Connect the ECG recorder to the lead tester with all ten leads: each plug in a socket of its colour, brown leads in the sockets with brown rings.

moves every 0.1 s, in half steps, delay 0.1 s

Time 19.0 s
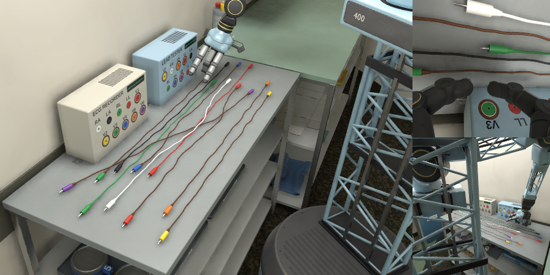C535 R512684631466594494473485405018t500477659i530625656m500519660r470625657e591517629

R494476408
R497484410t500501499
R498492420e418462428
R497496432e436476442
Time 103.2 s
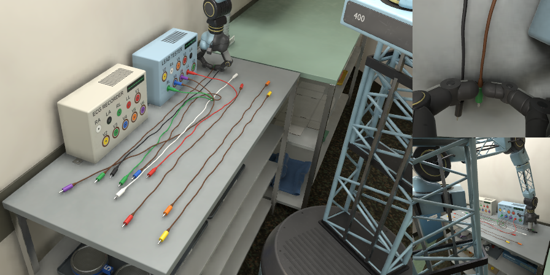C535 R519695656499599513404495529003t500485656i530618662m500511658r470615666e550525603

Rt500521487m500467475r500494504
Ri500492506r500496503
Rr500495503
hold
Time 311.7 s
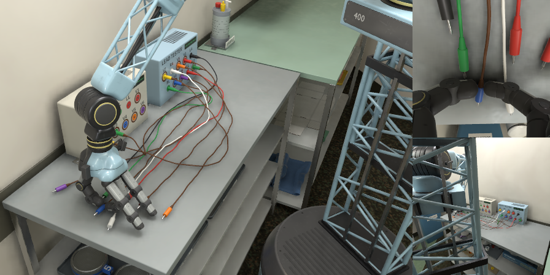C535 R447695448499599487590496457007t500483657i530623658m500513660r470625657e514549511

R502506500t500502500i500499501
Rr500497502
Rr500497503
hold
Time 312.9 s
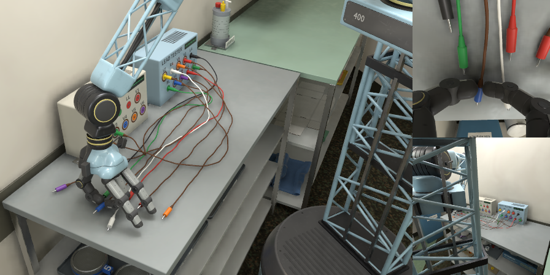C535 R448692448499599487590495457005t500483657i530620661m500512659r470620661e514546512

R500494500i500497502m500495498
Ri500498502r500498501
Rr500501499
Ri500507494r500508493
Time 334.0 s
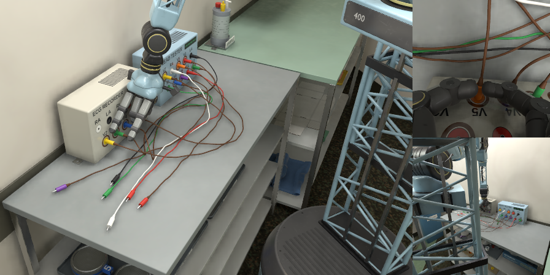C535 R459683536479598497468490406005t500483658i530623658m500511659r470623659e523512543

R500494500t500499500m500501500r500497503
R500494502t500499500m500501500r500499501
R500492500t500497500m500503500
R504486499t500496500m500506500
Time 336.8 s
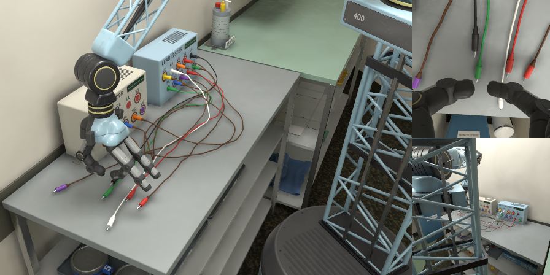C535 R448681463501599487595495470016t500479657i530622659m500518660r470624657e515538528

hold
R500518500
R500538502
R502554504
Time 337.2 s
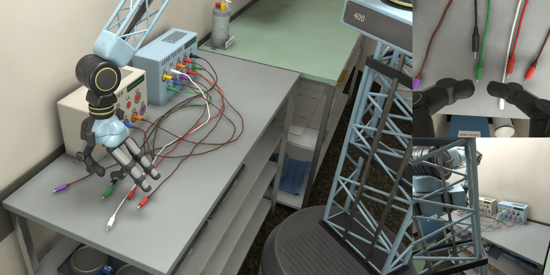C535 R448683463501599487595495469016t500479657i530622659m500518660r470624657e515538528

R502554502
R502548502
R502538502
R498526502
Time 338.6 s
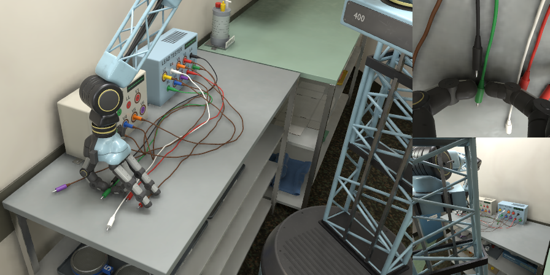C535 R448695464500599487595496469008t500483656i530621660m500514660r470624657e514549526

R504506499t500498501m500499500
Rt500501500i500502498m500496498r500498502
Ri500501499m500495498r500496503
Ri500501499r500495504
Ri500501499r500496503
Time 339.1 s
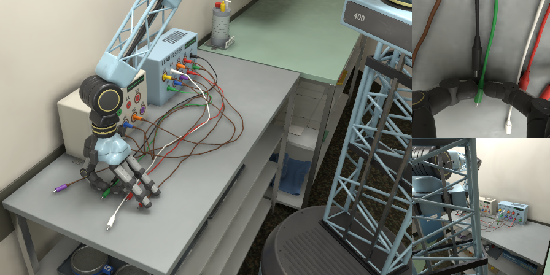C535 R448695464500599487595496469006t500483656i530620661m500513659r470623659e514549526

hold
Rt500503500i500501499m500495498r500497502
Ri500501499m500494497r500497503
R504502499
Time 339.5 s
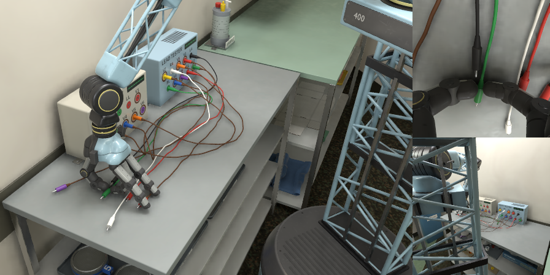C535 R448695464500599487595496469006t500483656i530619662m500512659r470618662e514549526

R504498499t500504499i500501499m500492496r500497502
R502490500t500505499i500501499
R502482500t500506498m500491496r500498501
R500476500i500501499m500490495r500498501
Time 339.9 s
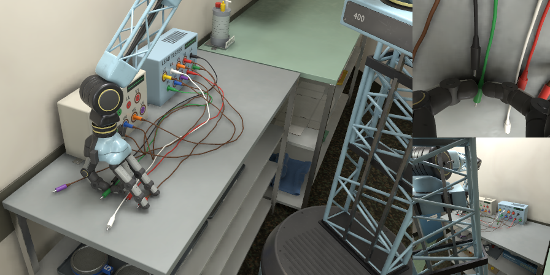C535 R448694464501599487595495469004t500484657i530616664m500511659r470614665e514548526

R500478500t500507497i500500499m500489495r500496503
R498486500t500508496i500499500m500488494r500494504
Ri500499500r500494504
Rt500509495i500501499m500486492r500493504
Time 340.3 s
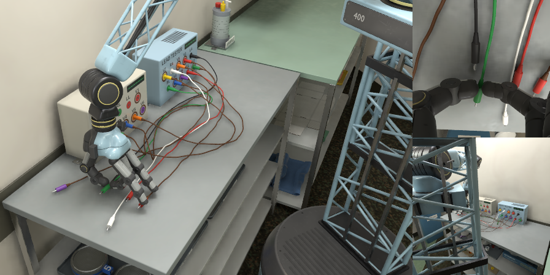C535 R448691464501599487595495469003t500484658i530612668m500511660r470611667e514545527

Ri500502498r500493504
Rt500510495i500503498m500485492r500493504
hold
Rt500510494i500503498m500484490r500495503
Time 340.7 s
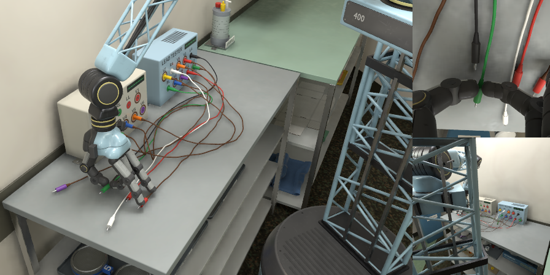C535 R448691464501599487595495469003t500484658i530607671m500511660r470603672e514545527

hold
Rt500511494i500500499m500482489r500496502
hold
Ri500501499r500497501
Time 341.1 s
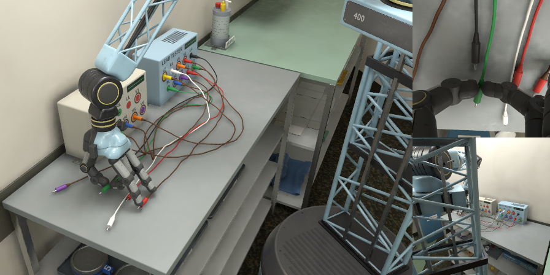C535 R448691464501599487595495469003t500485658i530608671m500511660r470598675e514545527

hold
hold
Ri500509494r500515492
Rr500522487
Rr500521486
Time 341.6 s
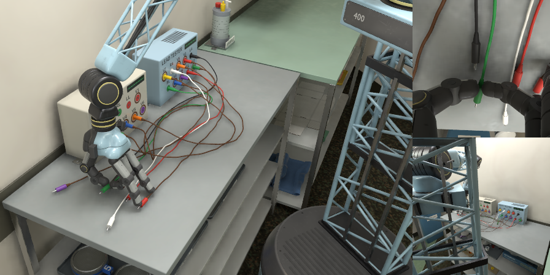C535 R448691464501599487595495469003t500485658i530606672m500511660r470603672e514545527

Ri500508494r500517487
Ri500508494r500512491
Ri500508494
Ri500508494
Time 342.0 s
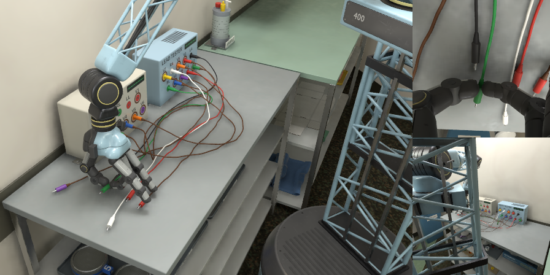C535 R448691464501599487595495469003t500485658i530612667m500511660r470625657e514545527

Ri500508493
hold
hold
R503482506500508500500
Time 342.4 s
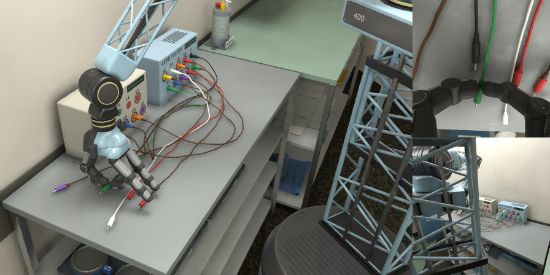C535 R448691464501599487595495469003t500485658i530617664m500511660r470626656e514545527

R506466513500518500500
R509456523500530500500
R514462532500538498500
R516464544500548498500
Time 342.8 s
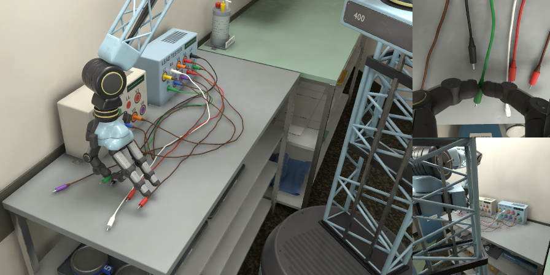C535 R450684468498599487588495452003t500485658i530617664m500511660r470626656e515535529

R517466554500554498500
R518468562500556498500
R519472568500558498500
R519476574500558498500
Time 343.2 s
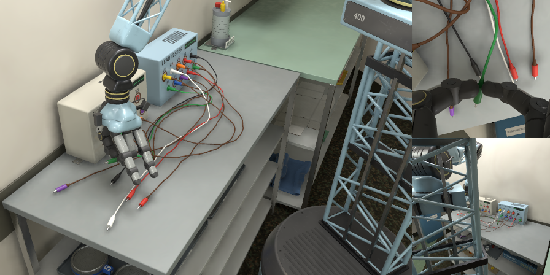C535 R453678478495599487566494425003t500485658i530617664m500511660r470626656e517524531

R520476578500556498500
R520478580500556500500
R520476578500558500500
R523478572500558498500
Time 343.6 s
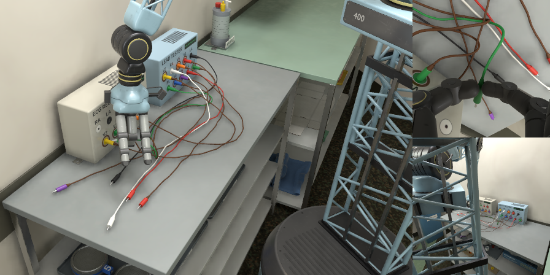C535 R457673496489599490525493403003t500485658i530617664m500511660r470626656e522509533

R524478565502556498500
R521482556502554498500
R518484546502550500500
R513492537500542500500
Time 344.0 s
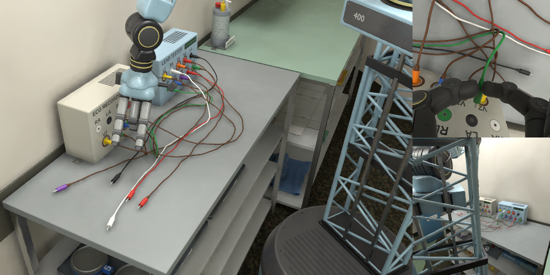C535 R461669507487599494491493401003t500485658i530617664m500511660r470626656e525502531

R508496529500534500500
R501506522502524498500
R494510515502516498500
R493508507
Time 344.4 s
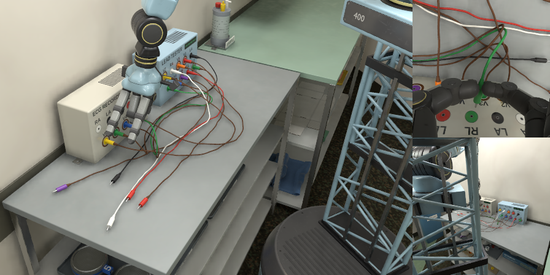C535 R462669513487599497468493406003t500485658i530617664m500511660r470626656e525500528

hold
hold
R502500498
hold
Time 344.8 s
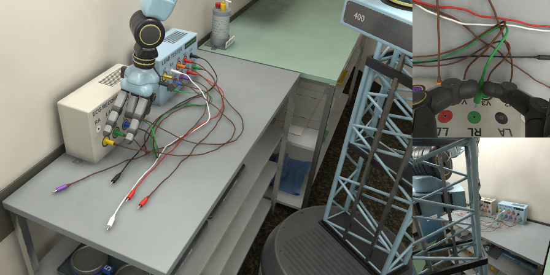C535 R462670514487599497467493406003t500485658i530617664m500511660r470626656e525501528

hold
R487500508497494494500
R474500515494490487500
R468500520
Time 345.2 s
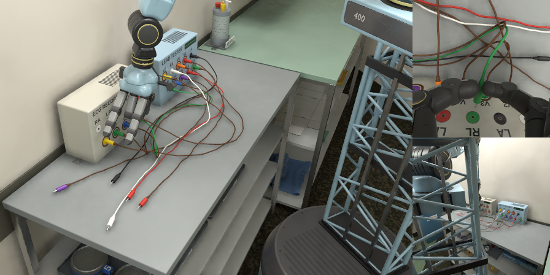C535 R460670515491600496470493405003t500485658i530617664m500511660r470626656e524504533

R472500516
R480500505500500502500
R483498506501500506500
R483498510503500508500
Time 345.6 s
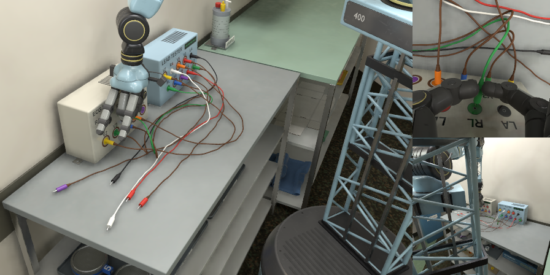C535 R455670517492600495471493405003t500485658i530617664m500511660r470626656e524506537

R483496510503500508500
R486496504
R490498503501502504500
hold
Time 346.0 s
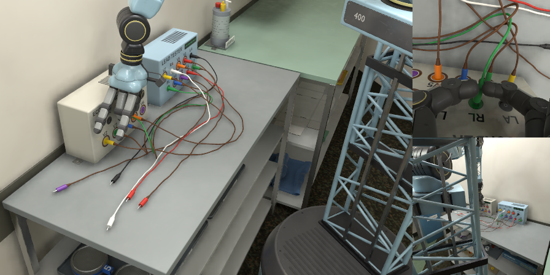C535 R453670518489599496471493404003t500485658i530617664m500511660r470626656e524506535

R492496503500500502500
hold
R487494508501500504500
R483492510501500506500
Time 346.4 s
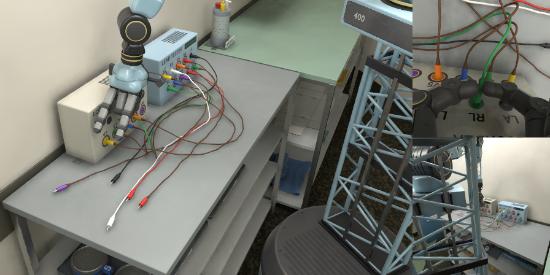C535 R453670518487599496471493405003t500485658i530617664m500511660r470626656e524505535

R479492511503500506500
R477494511
R481494508501500504500
hold
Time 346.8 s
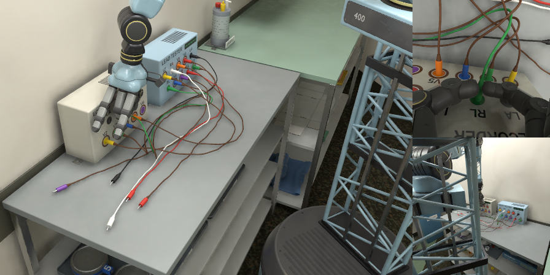C535 R452669519486599497471493404003t500485658i530617664m500511660r470626656e524505534

hold
R489494505t500508495i500506495m500486492
R496494502t500503499i500502498m500495498
R498494500t500499500i500500501m500500501
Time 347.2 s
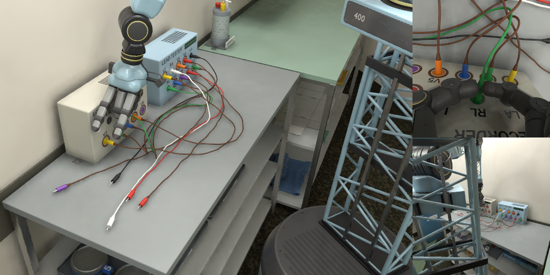C535 R452669519484599497471493405004t500484659i530618663m500511660r470626656e524505534

R502494500i500499501m500501500
R502496500t500499499
R504494499t500499499m500501499
R506488497t500497499m500503499
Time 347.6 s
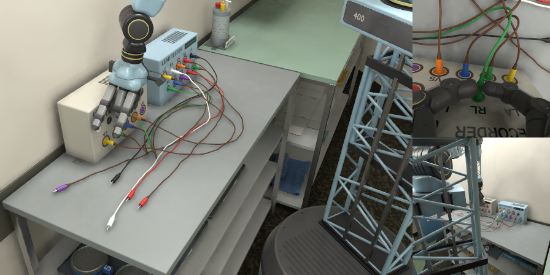C535 R452668519484599497471493405006t500483659i530617664m500512660r470626656e525503533

R509480495t500495500i500502498m500507500
R512474484500492500500t500496500i500505496m500506500r500499501
R511470472500482500500t500498500i500506495
R509478459500470498500i500505496
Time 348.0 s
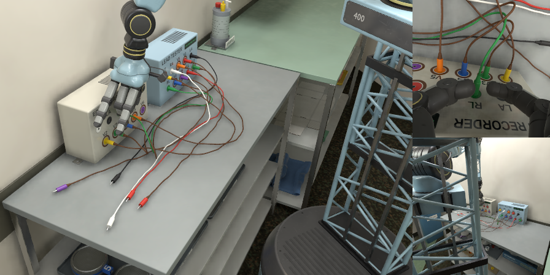C535 R454664517484599497475493404016t500479658i530618663m500518660r470626656e526500533

R503486447500460498500i500505495
R502498437500450500500
R503506429500444500500i500503497
R505514427500442500500i500505496
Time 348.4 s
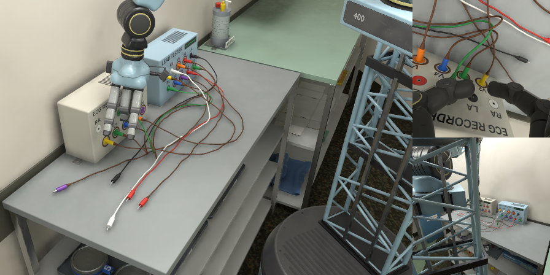C535 R455662505486599493505493400017t500479658i530620661m500519660r470625657e527499534

R505520427500440500500
R505524431500440500500
R506526435500440500500i500501499
R507528441500440500500
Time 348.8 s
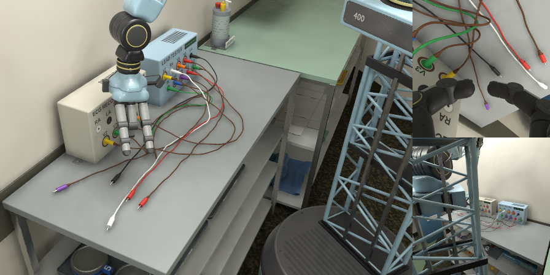C535 R456666491491599489546494411017t500479658i530625657m500519660r470625657e524506535

R503530447500440500500
R498534456500442500500
R492534465500442500500
R485532476500444500500
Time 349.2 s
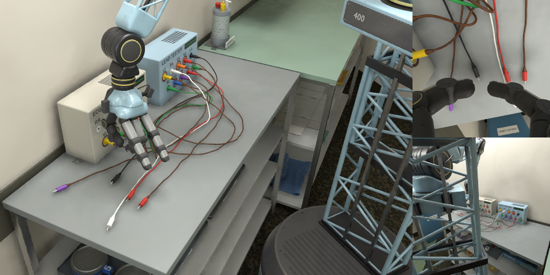C535 R456672480497599487579495438017t500479658i530625657m500519660r470625657e520517537

R482528484500448502500
R479524493498456502500
R482520498498464500500
R484518504500474500500
